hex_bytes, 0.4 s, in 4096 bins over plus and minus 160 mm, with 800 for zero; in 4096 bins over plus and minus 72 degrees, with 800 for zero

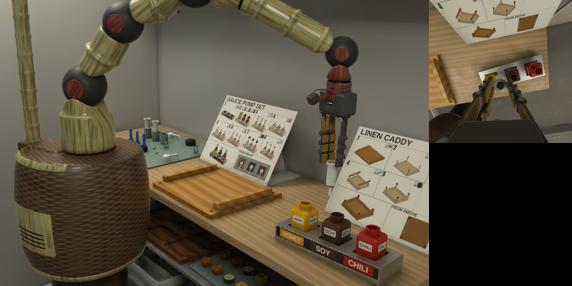R 318 405 1272, -1 100 0, 48 1 -88, 33. Base. Camera 664, 0 28 96, 100 0 0

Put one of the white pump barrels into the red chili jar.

81DCCA7CA807803832CA8800800800
